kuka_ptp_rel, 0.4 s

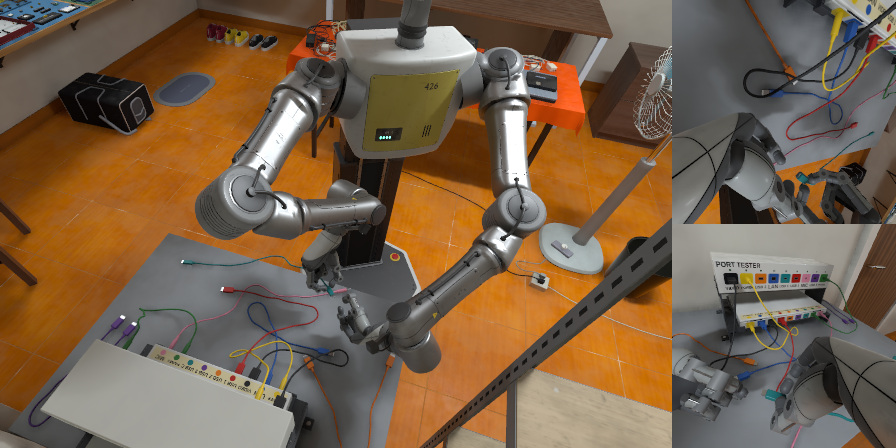R joints 82 49 -113 141 -138 101 21, 404 -252 106, 40 18 -90, 27 -96 -7, 0, tips 18 40 122, 19 62 123, 7 48 68, -11 46 60. L joints 74 2 -79 53 132 -77 64, 453 -226 107, -94 -34 0, -9 24 97, 12, tips 16 -31 122, 18 -71 124, 6 -47 80, -11 -43 72. Torso joints 771. Base. Camera 879 -369 923, -63 17 -76, 21 98 4

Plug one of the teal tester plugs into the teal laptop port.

R: PTP_REL {A1 -0.06, A2 0.04, A3 -0.05, A4 -0.07, A5 -0.13, A6 -0.10, A7 -0.03}
L: PTP_REL {A1 1.02, A2 -3.62, A3 -0.12, A4 -6.27, A5 0.01, A6 -5.07, A7 1.38}
L: GRIP(8.0)
L: SET_thumb({thumb_x 0.2, thumb_y -4.2, thumb_z -0.1})
L: SET_index({index_x 0.4, index_y 2.7, index_z -0.2})
